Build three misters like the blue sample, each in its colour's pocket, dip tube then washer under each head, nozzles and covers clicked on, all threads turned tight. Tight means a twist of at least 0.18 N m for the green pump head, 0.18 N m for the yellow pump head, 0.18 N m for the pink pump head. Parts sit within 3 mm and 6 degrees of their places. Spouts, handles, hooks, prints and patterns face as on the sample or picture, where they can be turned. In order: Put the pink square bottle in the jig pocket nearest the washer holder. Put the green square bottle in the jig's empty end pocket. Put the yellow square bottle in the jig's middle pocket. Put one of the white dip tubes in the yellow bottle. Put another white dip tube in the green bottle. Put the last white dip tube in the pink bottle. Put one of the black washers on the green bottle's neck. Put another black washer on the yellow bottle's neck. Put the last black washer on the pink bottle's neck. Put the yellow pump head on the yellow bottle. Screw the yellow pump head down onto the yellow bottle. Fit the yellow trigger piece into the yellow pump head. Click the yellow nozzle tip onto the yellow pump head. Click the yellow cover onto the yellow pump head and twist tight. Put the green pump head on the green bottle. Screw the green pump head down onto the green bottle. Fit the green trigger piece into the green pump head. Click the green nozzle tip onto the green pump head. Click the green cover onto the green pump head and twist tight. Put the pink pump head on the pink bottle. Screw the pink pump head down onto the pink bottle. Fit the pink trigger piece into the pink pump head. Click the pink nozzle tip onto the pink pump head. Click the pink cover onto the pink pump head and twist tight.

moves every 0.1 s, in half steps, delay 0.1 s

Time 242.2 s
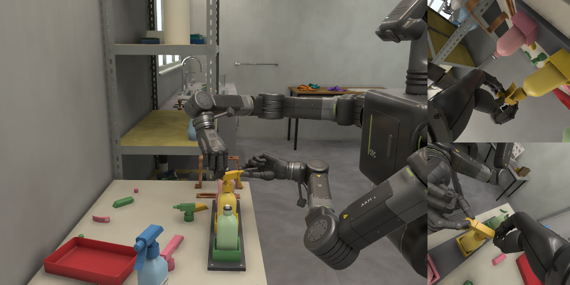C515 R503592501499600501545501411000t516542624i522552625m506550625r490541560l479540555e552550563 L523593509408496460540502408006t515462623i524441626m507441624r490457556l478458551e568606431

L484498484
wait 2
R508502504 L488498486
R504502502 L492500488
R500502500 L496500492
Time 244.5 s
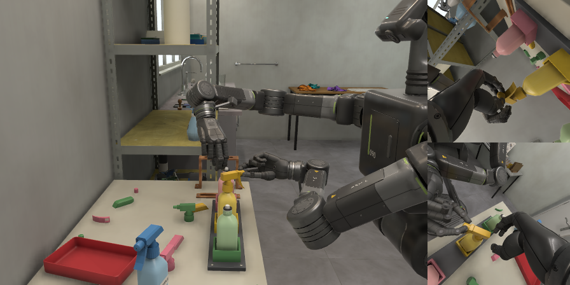C515 R505581505500600501524501403029t515524624i524568625m506569625r490541564l478540558e557545571 L525594510410496457543502410012t515465623i525439626m506439625r490457556l478458551e558595434

R562456583500602500500r500500502e631478619 L538482517t500512501i499488500m500487500r500501502
R562466579498604500500l501499501e632484597 L544462519t500517501i499485500m500484500r500502506l500501504
R558468571498606500500r500499501 L532420511t500516501i499487500m500486500r500501504l501503505e483448534
R555474567500604500500 L514388502r500501507l501501506e459412535
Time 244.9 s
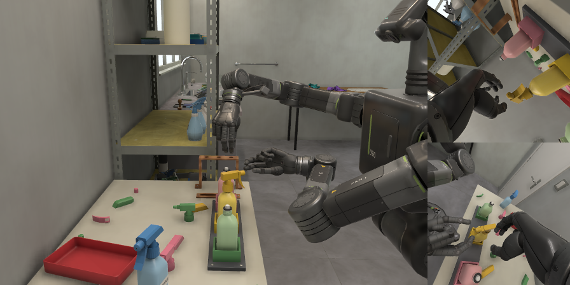C515 R517574522500600500454500411031t515524624i524569626m506570625r490541566l479539559e584541591 L532587513410496457543501410045t515482624i524423626m507422625r490459561l478460555e558591440

R554472569500604500500 L498366494e461414525
R556474573500604500500 L490368490r500501503l500499503
R560470579498604500500 L488388490r500500501l500500502
R562470583498598500500 L490418494e484454510
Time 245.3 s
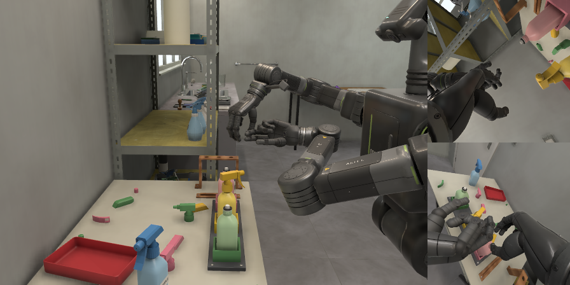C515 R528569537499600500407499463031t515524624i524569626m506570625r490540566l479539559e605541598 L531562512410496457543502410053t515487625i523419626m507419625r490460565l478460559e552577443

R554472573500576498500 L494456496e488466506
R541476555500552498500 L496480496500500502500l501500500
R521484530500526498500
hold
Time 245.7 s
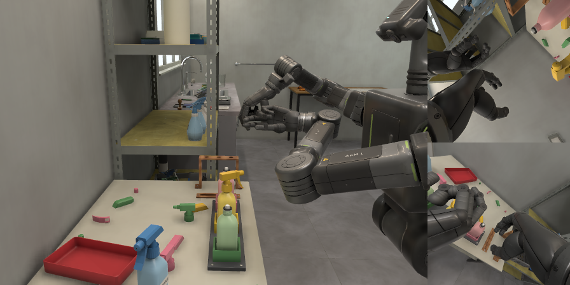C515 R536564549499600500400499502031t515524624i524569626m506570625r490540566l479539559e615543600 L530556512410496458542502409053t515487625i523419626m507419625r490460566l479461560e550573444

R500498498
L500500498
hold
hold
hold
